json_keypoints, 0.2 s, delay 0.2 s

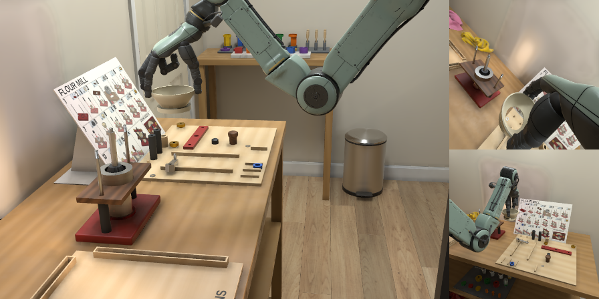R 550 352 259, 0 0 -100, 57 82 0, 103, tips 20 -3 148, 31 119 150, 8 119 150, -14 51 67. Base. Camera -524 1048 582, 73 -58 -36, -63 -77 -3
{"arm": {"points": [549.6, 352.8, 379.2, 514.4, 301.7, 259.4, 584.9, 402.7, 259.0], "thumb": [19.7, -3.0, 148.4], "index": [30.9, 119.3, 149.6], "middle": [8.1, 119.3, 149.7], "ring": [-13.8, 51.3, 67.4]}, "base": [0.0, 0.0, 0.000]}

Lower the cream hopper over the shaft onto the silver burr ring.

{"arm": {"points": [516.4, 441.7, 415.0, 485.4, 397.3, 295.0, 547.5, 486.4, 295.1], "thumb": [19.6, 9.5, 149.8], "index": [30.9, 113.0, 151.1], "middle": [7.9, 114.9, 150.7], "ring": [-13.7, 50.5, 68.0]}}
